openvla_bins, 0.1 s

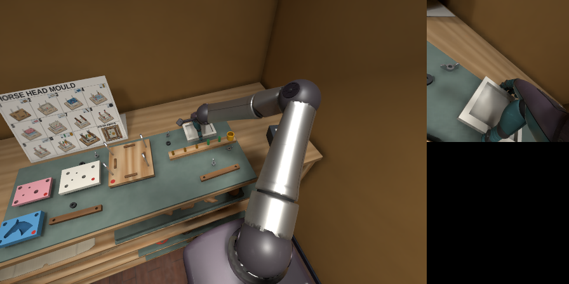R -79 -62 970, 0 61 80, -33 -75 57, 96, tips 15 -12 122, 21 109 122, 4 108 125, -13 108 121, -27 101 104. Base. Camera 751, 0 -62 -78

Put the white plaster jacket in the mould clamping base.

128 123 122 128 128 128 241 128 128 128 128 128 128 128 127 127 128 128 128 128 128 128 128 128 128
